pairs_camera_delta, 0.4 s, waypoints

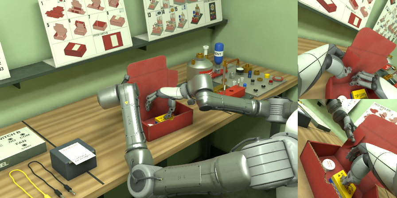R 36 56 1538, -37 77 53, -87 -49 11, 65, tips 12 11 133, 25 92 135, 6 92 135, -12 93 132. L -55 -15 1511, 70 20 69, 61 33 -72, 3, tips 18 -45 132, 25 -64 134, 7 -64 134, -11 -64 132. Base. Camera 1573, -2 -90 -43

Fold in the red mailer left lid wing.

R: position x=+0 y=+8 z=+4 rotation rx=-0.2 ry=-0.1 rz=+0.7 grip=+6 thumb thumb_x=-1 thumb_y=-5 thumb_z=-1 index index_x=+0 index_y=+0 index_z=+0 middle middle_x=+0 middle_y=+0 middle_z=+0 ring ring_x=+0 ring_y=+0 ring_z=+0 | L: position x=-1 y=+3 z=-3 rotation rx=-0.1 ry=+0.1 rz=+0.0 grip=-3 thumb thumb_x=+0 thumb_y=+0 thumb_z=+0 index index_x=+0 index_y=+0 index_z=+0 middle middle_x=+0 middle_y=-1 middle_z=+0 ring ring_x=+0 ring_y=+0 ring_z=+1 | base forward=+0 left=+0 turn_left=+0.0
